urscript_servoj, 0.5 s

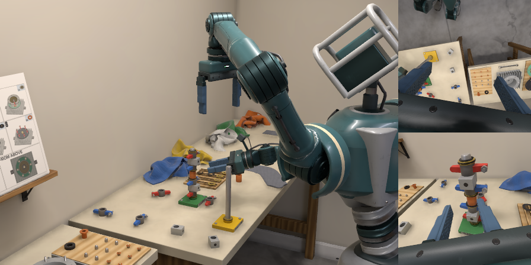R joints 67 28 -89 87 -5 -19 -105, 618 28 971, 72 65 -26, 68 -73 7, 43. L joints 10 138 24 105 -33 103 -151, 286 302 1308, 0 0 -100, 0 100 0, 110. Torso joints 421. Base. Camera -616 1155 1605, 72 -63 -29, -65 -76 0
servoj([1.1724, 0.4830, -1.5569, 1.5247, -0.0837, -0.3395, -1.8280]) # right
rq_move(155) # right
servoj([0.1722, 2.4082, 0.4225, 1.8271, -0.5771, 1.7987, -2.6424]) # left
rq_move(0) # left
set_torso([0.421])
set_base([0.000, 0.000, 0.0000])

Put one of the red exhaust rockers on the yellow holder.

servoj([1.0457, 0.3478, -1.4115, 1.4417, 0.3199, -0.6879, -2.1812]) # right
servoj([0.1724, 2.4069, 0.4216, 1.8297, -0.5779, 1.7969, -2.6416]) # left
set_base([0.000, 0.000, 0.0001])
